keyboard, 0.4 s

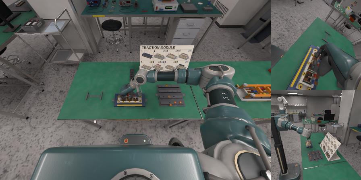R -58 597 273, 6 99 -13, -100 6 -1, 3, tips 18 33 106, 19 58 108, 7 43 67, -10 41 60, -22 40 54. Base. Head 0 60. Camera 688, 0 87 50, 100 0 0

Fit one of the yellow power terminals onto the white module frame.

> a34 f22 s6 x2
